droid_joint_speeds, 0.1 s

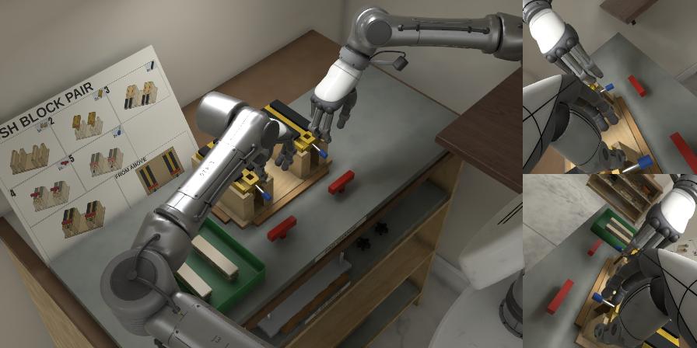R joints 79 77 -69 102 127 -66 -52, 605 -283 149, 1 0 -100, 3 100 0, 35, tips 14 25 134, 26 76 135, 6 77 135, -11 43 71. L joints 85 31 -63 94 97 -63 -13, 616 -110 148, 1 0 -100, 1 100 0, 35, tips 14 -25 134, 25 -76 136, 7 -76 135, -11 -43 71. Torso joints 643. Base. Camera -17 533 1127, 48 -47 -74, -70 -71 -1

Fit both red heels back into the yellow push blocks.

[-0.10, 0.22, -0.09, 0.73, -0.25, 0.47, 0.42, 0.67, 0.000, 0.000, 0.000, 0.000, 0.000, 0.000, 0.000, 0.000, 0.000, 0.000, 0.000, 0.000, -0.23, 0.33, -0.08, 0.76, -0.29, 0.16, 0.49, 0.66, 0.000, 0.000, 0.000, 0.000, 0.000, 0.000, 0.000, 0.000, 0.000, 0.000, 0.000, 0.000, 0.009, 0.000, 0.000, 0.00]
